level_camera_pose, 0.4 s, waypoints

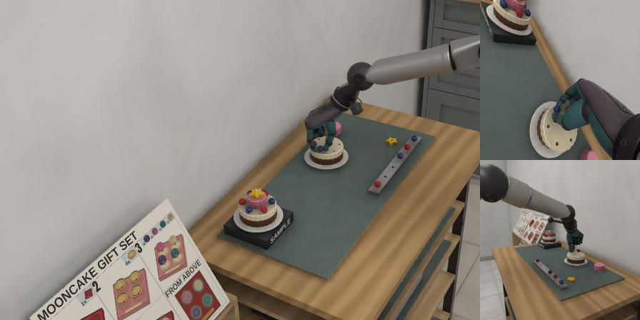R 137 1120 1644, 0 100 0, -100 0 -2, 5, tips 15 32 124, 16 60 125, 7 45 63, -10 42 56, -22 42 51. Camera 1191, -5 57 82, 100 8 0
R534780661500600500400500498005t500500500i500500500m500500500r500500500l500500500

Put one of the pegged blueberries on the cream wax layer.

R534779661500600500400500498005t500499500i500501500r500499500l501500500
